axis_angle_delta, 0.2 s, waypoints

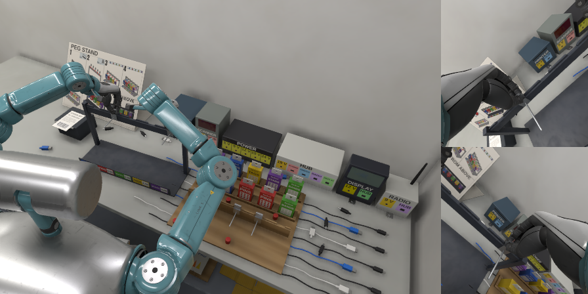R 618 -88 236, 3 -1 -100, 100 -8 4, 1, tips 15 38 124, 21 54 125, 4 54 126. L 649 139 236, 3 2 -100, -98 21 -3, 1, tips 16 -39 124, 22 -55 125, 5 -54 125. Base. Camera -160 -411 948, 71 13 -70, 22 -97 5

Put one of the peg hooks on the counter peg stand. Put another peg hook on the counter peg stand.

right position: 0.0 0.0 -0.2; rotation: -0.32 0.95 -0.02 0.6; gripper: 0.1; thumb: 0.1 1.2 -0.4; index: -0.1 -0.7 -0.3; middle: 0.0 -0.5 -0.2
left position: 0.0 0.0 -0.2; rotation: 0.62 0.78 0.04 0.3; gripper: 0.0; thumb: 0.0 -1.2 -0.5; index: -0.1 0.8 -0.3; middle: 0.0 0.5 -0.2
base: 0.0 0.0 0.0
